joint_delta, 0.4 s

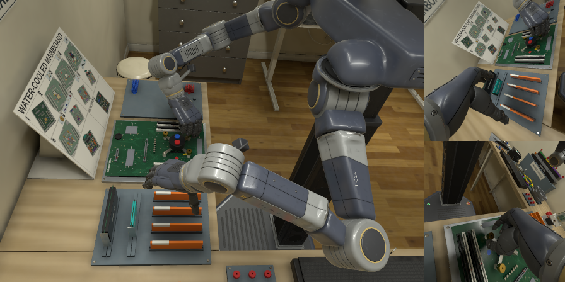R joints 30 53 -82 82 89 -89 -86, 371 -38 50, 0 0 -100, -70 71 0, 16, tips 15 25 124, 15 69 126, 7 44 74, -10 41 66, -21 39 60. L joints 86 62 -73 108 86 -81 -30, 413 310 192, 0 0 -100, -71 70 0, 96, tips 15 12 123, 21 -106 124, 4 -106 125, -13 -107 122, -28 -104 102. Torso joints 607. Base. Camera 424 746 825, -12 -69 -72, -99 6 10

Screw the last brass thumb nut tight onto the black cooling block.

R553526516540525468526500t501501501i500500500m500500499r500500500l500500500 L501498498501498501500500 T501 B500500500
